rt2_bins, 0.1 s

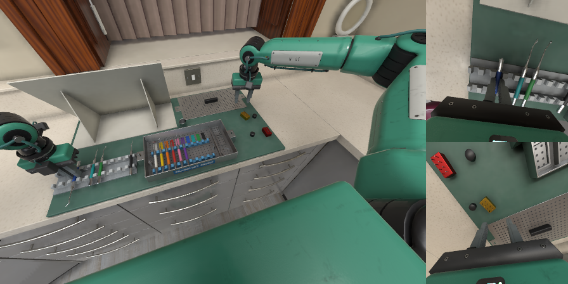R 635 -330 93, 12 -3 -99, 27 96 0, 42. L 501 341 38, 0 0 -100, 0 -100 0, 8. Base. Camera 128 -24 501, 60 -20 -77, -31 -95 0

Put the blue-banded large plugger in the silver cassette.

0 128 128 128 128 128 128 157 128 128 130 128 128 128 255 128 128 128
